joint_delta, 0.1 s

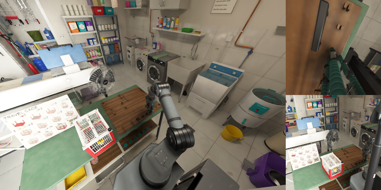R joints 89 -63 66 72 -13 49 -9, 474 -361 23, 0 0 -100, -50 -87 0, 36. Torso joints 844. Base. Camera 6 117 846, 59 -47 -66, -62 -78 0

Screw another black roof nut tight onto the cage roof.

R500500500501500500500464
